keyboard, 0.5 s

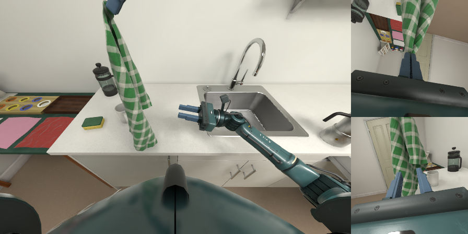R 24 301 323, -98 -18 8, 9 -5 99, 32. L -125 12 330, -72 70 1, 0 1 -100, 2. Base. Head 0 46. Camera 1422, 0 72 70, 100 0 0

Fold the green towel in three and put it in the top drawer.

R> a75 f30 k1 j18
